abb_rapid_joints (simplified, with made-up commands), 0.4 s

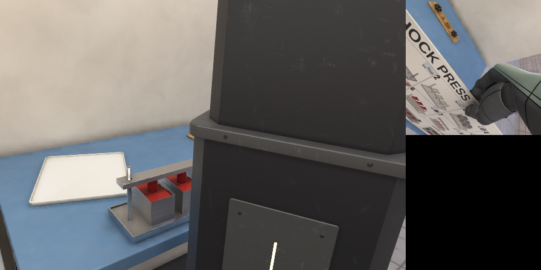R joints 12 33 88 21 -93 -75, 739 -78 279, 26 -32 -91, 49 86 -15, 0, tips 20 47 149, 30 63 149, 11 63 149, -13 52 68. Torso joints 771. Base. Camera -507 -19 448, 88 34 -33, 38 -92 6
MoveAbsJ [12.0,33.5,88.3,21.2,-93.2,-74.7], v10, fine, tool0;
g_MoveTo 0.0;
Set_thumb [20.5,47.0,148.5];
Set_index [29.9,62.8,148.9];
Set_middle [11.2,63.3,149.1];
Set_ring [-13.5,51.5,67.6];
Set_torso [770.7];
Set_base [0.0,0.0,0.0];

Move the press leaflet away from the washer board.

MoveAbsJ [7.4,34.6,83.2,19.0,-87.8,-72.4], v150, fine, tool0;
Set_thumb [24.5,77.0,134.5];
Set_index [27.9,51.9,144.0];
Set_middle [6.3,47.5,140.1];
Set_ring [-13.4,50.7,68.1];
